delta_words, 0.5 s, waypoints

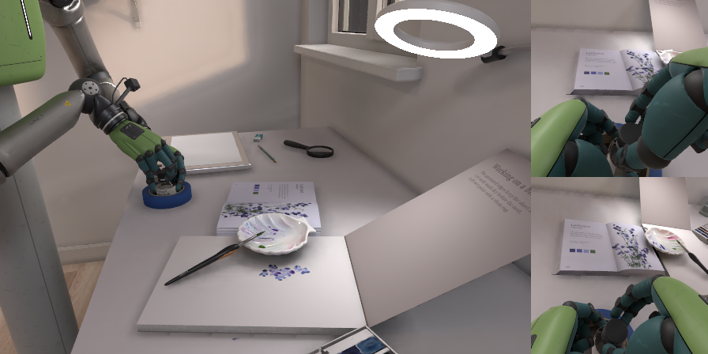R -243 313 823, 19 94 28, 84 -1 -54, 28, tips 15 25 124, 23 70 125, 6 68 125, -10 40 66, -22 39 60. L -242 353 829, 8 71 -70, -99 0 -10, 24, tips 15 -20 124, 15 -74 125, 6 -44 73, -10 -40 65, -21 -39 58. Camera 385, -1 37 93, 100 3 0

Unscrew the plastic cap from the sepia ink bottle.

R right 1 ccw 31 close 2t500502500i500497500m500499500r500500500l500500500 L down 3 near 1 tipaway 0 close 15t501486498i502514497m500500494r500500495l501500496
